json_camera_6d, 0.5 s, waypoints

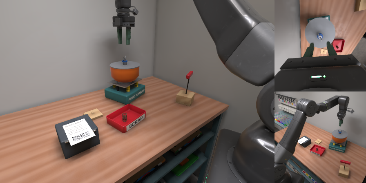R -69 -261 772, -1 91 42, 79 26 -55, 44. Base. Camera 402, 0 -91 -42
{"arm": {"position": [-0.069, -0.261, 0.772], "rotation": [0.607, -0.328, 0.724, 0.795, 0.256, -0.551], "gripper": 0.044}, "base": [0.000, 0.000, 0.000]}

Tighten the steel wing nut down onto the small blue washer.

{"arm": {"position": [-0.069, -0.265, 0.770], "rotation": [0.608, -0.327, 0.723, 0.794, 0.257, -0.551], "gripper": 0.044}, "base": [0.000, 0.000, 0.000]}
